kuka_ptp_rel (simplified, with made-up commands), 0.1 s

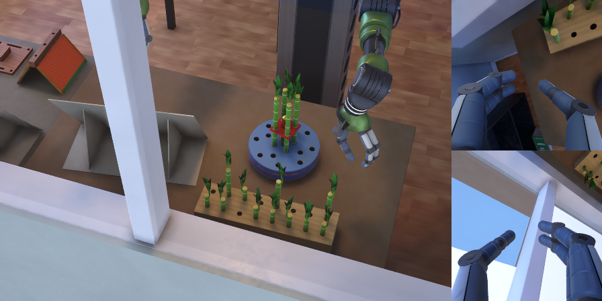R joints 0 20 115 -27 -72 -123, 694 -249 549, 64 11 -76, -53 79 -32, 34, tips 0 -26 146, 12 25 147, -12 25 147. L joints 11 9 93 18 -104 59, 553 320 261, 27 32 -91, -31 -86 -40, 34, tips 0 26 145, 12 -25 146, -12 -25 146. Torso joints 840. Base. Camera 1700 464 1602, -59 -27 -76, -39 92 -2

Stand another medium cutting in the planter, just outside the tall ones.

R: GRIP(34.1)
L: PTP_REL {A1 0.63, A2 3.01, A3 -3.17, A4 2.54, A5 1.25, A6 6.74}
L: GRIP(33.7)
